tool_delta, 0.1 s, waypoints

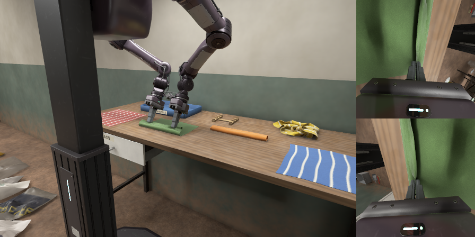R -18 318 958, -26 88 -39, 50 47 73, 2. L -146 319 1047, -26 89 -38, -49 -46 -74, 2. Base. Camera 1202, 0 28 96, 100 0 0

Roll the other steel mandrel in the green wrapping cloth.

R499506501499500500498 L499495500500500500503 B500499500
